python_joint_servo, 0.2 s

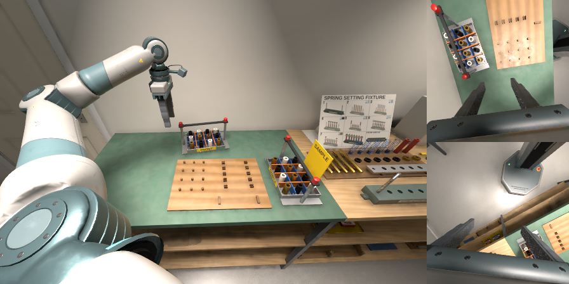R joints 123 56 -95 124 -62 98 -111, 444 -275 329, 0 0 -100, 0 100 0, 128. L joints 98 81 -77 105 -83 109 -27, 473 551 258, 0 0 -100, -79 -61 0, 70. Torso joints 726. Base. Head 37 39. Camera 123 53 603, 62 47 -63, 60 -80 0
right.servo_j([2.155, 0.972, -1.665, 2.160, -1.080, 1.710, -1.934])
right.gripper.move(0.128)
left.servo_j([1.712, 1.406, -1.351, 1.825, -1.454, 1.908, -0.474])
left.gripper.move(0.070)
torso.move(0.726)
base.move(0.000, 0.000, 0.000)
head.move(0.644, 0.679)

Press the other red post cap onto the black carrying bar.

finish()
